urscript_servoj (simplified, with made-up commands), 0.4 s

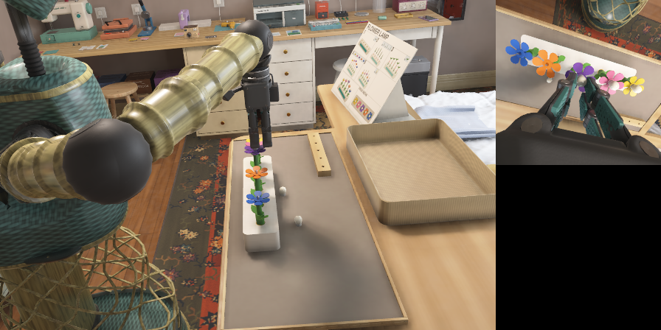R joints 120 47 81 117 114 93 -111, 604 -144 204, 0 0 -100, 0 100 0, 17. Torso joints 506. Base. Camera 615 -1110 673, -4 87 -49, 100 0 -9
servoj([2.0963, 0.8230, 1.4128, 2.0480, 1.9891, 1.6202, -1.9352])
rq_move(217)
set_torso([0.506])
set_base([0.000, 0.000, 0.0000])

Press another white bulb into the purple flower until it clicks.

servoj([2.0851, 0.8264, 1.4034, 2.0557, 1.9748, 1.6071, -1.9348])
rq_move(254)
set_base([0.000, 0.000, 0.0003])
